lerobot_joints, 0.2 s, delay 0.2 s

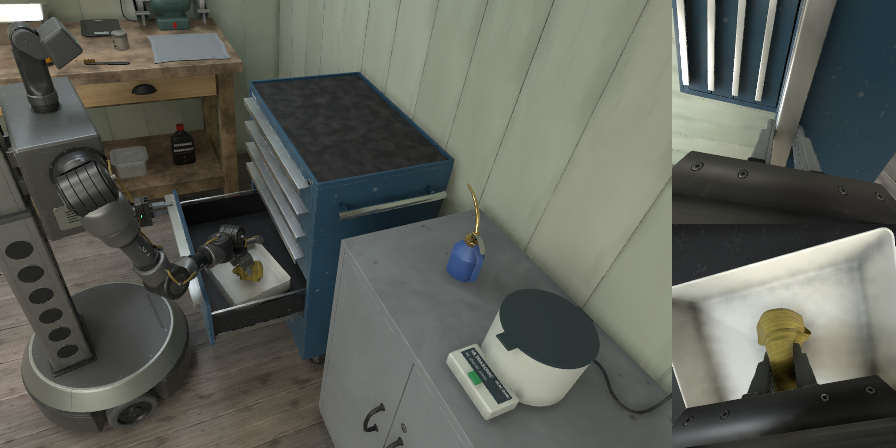R joints 15 3 -30 73 -11 -71 37, 515 -116 48, 26 1 -97, 6 -100 0, 23. L joints -28 21 -34 98 32 23 -76, 351 214 176, 98 -18 0, 0 0 -100, 24. Torso joints 548. Base. Camera 9 -1251 1343, 48 60 -64, 83 -56 9
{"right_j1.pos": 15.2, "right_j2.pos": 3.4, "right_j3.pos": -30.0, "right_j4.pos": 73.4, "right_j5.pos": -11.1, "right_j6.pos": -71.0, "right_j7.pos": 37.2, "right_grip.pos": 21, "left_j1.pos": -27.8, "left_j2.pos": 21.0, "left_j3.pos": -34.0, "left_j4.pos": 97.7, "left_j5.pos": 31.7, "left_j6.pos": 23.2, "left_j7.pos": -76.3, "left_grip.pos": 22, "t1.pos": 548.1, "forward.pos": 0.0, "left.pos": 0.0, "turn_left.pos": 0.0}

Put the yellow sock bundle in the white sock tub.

{"right_j1.pos": 15.8, "right_j2.pos": 3.2, "right_j3.pos": -31.2, "right_j4.pos": 69.8, "right_j5.pos": -9.9, "right_j6.pos": -68.1, "right_j7.pos": 37.2, "right_grip.pos": 57, "left_j1.pos": -28.0, "left_j2.pos": 21.0, "left_j3.pos": -34.0, "left_j4.pos": 97.7, "left_j5.pos": 31.8, "left_j6.pos": 23.1, "left_j7.pos": -76.2, "left_grip.pos": 0, "t1.pos": 548.0, "forward.pos": -0.2, "left.pos": 0.0, "turn_left.pos": 0.0}
